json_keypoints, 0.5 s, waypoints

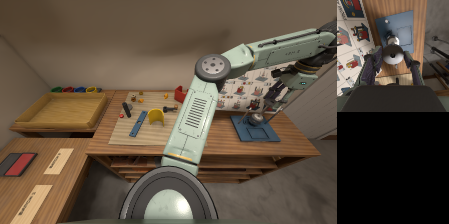R 606 -471 993, 0 0 -100, -98 21 0, 54. Base. Head 0 49. Camera 234 0 1338, 66 0 -75, 0 -100 0
{"arm": {"points": [606.1, -471.2, 1112.7, 641.9, -478.6, 992.5, 569.4, -463.1, 992.9]}, "base": [0.0, 0.0, 0.000], "head": [0.002, 0.848]}

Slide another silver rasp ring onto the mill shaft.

{"arm": {"points": [606.3, -470.8, 1057.7, 637.6, -477.3, 937.5, 573.7, -464.3, 937.9]}, "base": [-0.3, -0.2, 0.000]}
